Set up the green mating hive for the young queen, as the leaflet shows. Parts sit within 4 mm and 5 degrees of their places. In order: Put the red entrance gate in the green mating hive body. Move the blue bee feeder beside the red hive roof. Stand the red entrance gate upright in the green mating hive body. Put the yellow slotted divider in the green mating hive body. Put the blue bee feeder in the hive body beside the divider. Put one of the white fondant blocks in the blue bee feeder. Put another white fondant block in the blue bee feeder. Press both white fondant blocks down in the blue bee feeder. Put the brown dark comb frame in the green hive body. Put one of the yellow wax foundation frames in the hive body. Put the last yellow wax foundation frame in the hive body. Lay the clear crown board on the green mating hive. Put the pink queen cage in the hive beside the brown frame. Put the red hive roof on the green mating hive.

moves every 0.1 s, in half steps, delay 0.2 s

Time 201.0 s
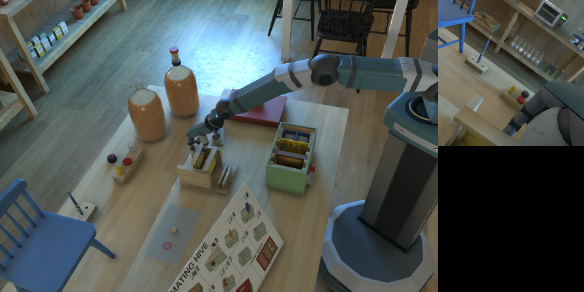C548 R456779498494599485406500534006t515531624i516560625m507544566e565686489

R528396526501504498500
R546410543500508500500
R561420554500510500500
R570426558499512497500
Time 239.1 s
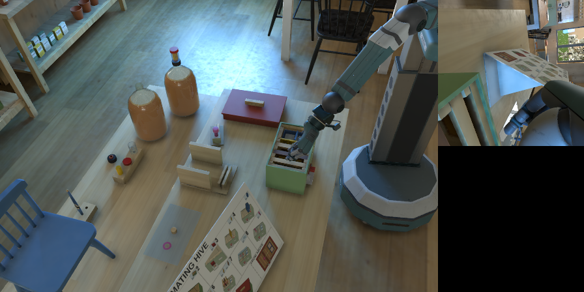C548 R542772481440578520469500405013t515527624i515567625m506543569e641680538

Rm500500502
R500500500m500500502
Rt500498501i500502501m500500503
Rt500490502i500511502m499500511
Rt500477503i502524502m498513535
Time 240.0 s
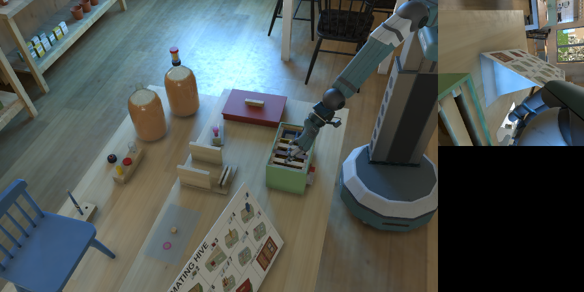C548 R542770481441578520469501405064t515501626i518596627m504565617e642677538

Ri502503499m500514499
hold
hold
R516474485496502494500t500506501i500495501m500497500
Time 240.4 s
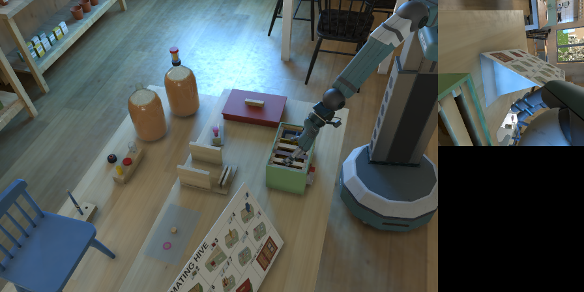C548 R542770481441578520469501405096t515488623i521605624m504604626e642677538

R534446469492506488500t500516501i500484501m500488499
R543430463489506486500i500485501m500489500
R543432463489508486500t500512500i500488500m500488500
R541434464490508484500t500511500i500488500m500488500
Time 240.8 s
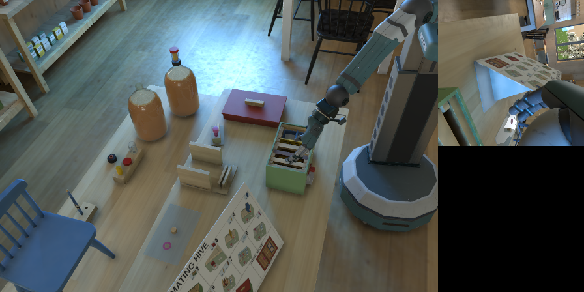C548 R547763477445582518467499406083t515499625i521595626m504598625e644673537

R539438467491506485500t500513500i500488500m500488500
R527460479495504491500t500506500i500490500m500488500
Rt500504500m500495500
R501500498t500503500m500495500
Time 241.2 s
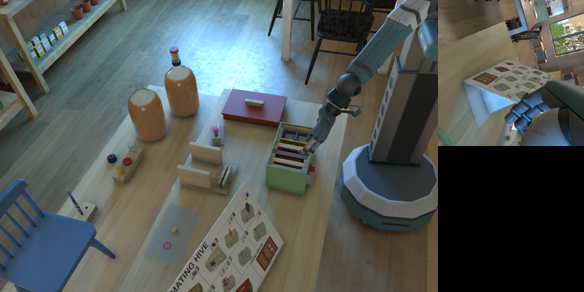C548 R555750470454588515462496408054t515513624i521580625m504584625e649662536

Rm500496500
Rt501500500i500498500m500499500
Rt500501500i500499500m500498500
Rt500504500i500497500 B503500498
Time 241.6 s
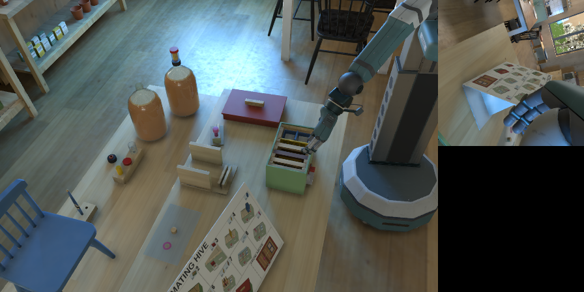C548 R556750470455588515462496408046t515516624i521577625m504577625e650661536

Rt500501500i500501500m500499500 B509500494
Rt500501500i500501500 B516500489
Rt500499500 B523500485
B529500481
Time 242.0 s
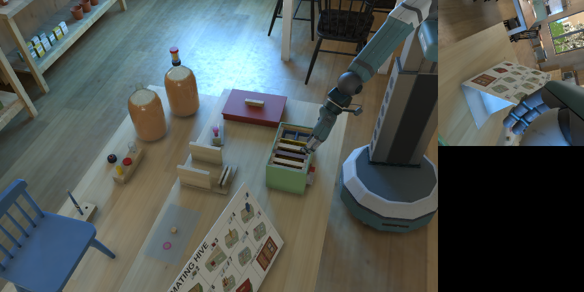C548 R554750470455588515461496408043t515518625i521575625m504577625e650661535

B536499477
R498500499 B542499472
B547499470
R498502499 B552498467
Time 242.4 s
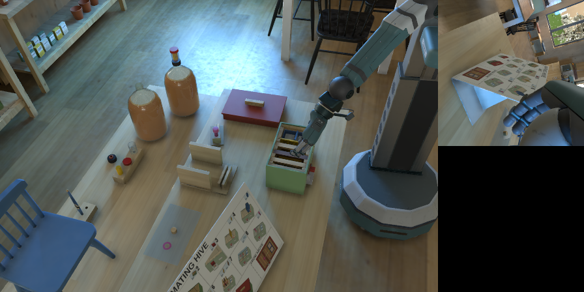C548 R545750467456588518455496411044t515517625i521576626m504577625e644661527

B557498462
B562498460
B566498459
B569497455
